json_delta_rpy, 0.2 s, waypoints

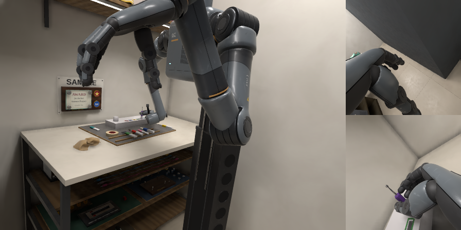R 18 -701 94, 44 -89 -15, -89 -45 4, 18, tips 17 30 123, 25 65 125, 6 64 125, -13 40 66. L 421 358 384, 1 0 -100, -100 0 -1, 96, tips 17 13 122, 29 -106 123, 6 -107 125, -18 -107 121. Base. Camera 502 704 402, -46 -87 -20, -89 44 11

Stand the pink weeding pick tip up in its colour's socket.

{"right": {"position": {"x": -3.1, "y": 6.4, "z": 0.9}, "thumb": {"thumb_x": 0.1, "thumb_y": -0.5, "thumb_z": 0.0}, "index": {"index_x": -0.4, "index_y": -0.7, "index_z": 0.0}, "middle": {"middle_x": 0.0, "middle_y": -0.3, "middle_z": 0.0}, "ring": {"ring_x": -0.1, "ring_y": 0.0, "ring_z": 0.1}}, "left": {"position": {"x": 0.1, "y": 0.1, "z": -0.1}, "thumb": {"thumb_x": 0.0, "thumb_y": -0.1, "thumb_z": 0.0}, "index": {"index_x": 0.0, "index_y": 0.1, "index_z": 0.0}, "middle": {"middle_x": 0.0, "middle_y": 0.1, "middle_z": 0.0}, "ring": {"ring_x": 0.0, "ring_y": -0.1, "ring_z": 0.0}}}
